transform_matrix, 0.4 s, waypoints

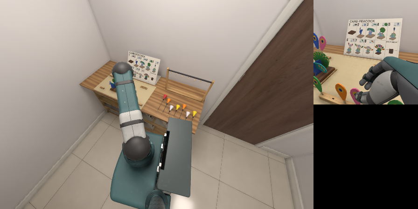R 371 -529 905, 65 -18 -74, -25 -97 1, 16, tips 15 32 125, 22 62 126, 4 63 125. Base. Head -78 54. Camera -44 101 1718, 12 -57 -81, -98 -21 0
matrix: 0.718 -0.248 0.651 0.371 -0.174 -0.969 -0.177 -0.529 0.674 0.014 -0.738 0.905; gripper: 0.016; thumb: 0.015 0.032 0.125; index: 0.022 0.062 0.126; middle: 0.004 0.063 0.125
base: 0.000 0.000 0.000
head: -1.358 0.950

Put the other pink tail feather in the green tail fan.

matrix: 0.723 -0.226 0.653 0.391 -0.155 -0.974 -0.164 -0.533 0.674 0.017 -0.739 0.876; gripper: 0.000; thumb: 0.015 0.040 0.125; index: 0.022 0.051 0.126; middle: 0.004 0.055 0.125
